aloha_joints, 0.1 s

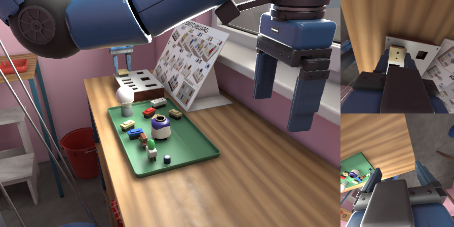R joints 9 26 89 0 -114 -9, 569 -295 279, 0 0 -100, 0 -100 0, 94. L joints 53 12 73 -1 -84 49, 334 552 75, -1 1 -100, 98 20 0, 44. Torso joints 831. Base. Camera 356 -625 457, 14 87 -46, 99 -17 -2
[0.919, 0.202, 1.266, -0.010, -1.466, 0.858, 0.46, 0.160, 0.452, 1.546, 0.000, -1.998, -0.160, 1.00, 0.831, 0.000, 0.000, 0.000]

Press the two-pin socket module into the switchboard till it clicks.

[0.922, 0.206, 1.240, -0.010, -1.441, 0.853, 0.36, 0.159, 0.452, 1.547, 0.000, -1.999, -0.159, 1.00, 0.831, 0.000, 0.000, 0.000]
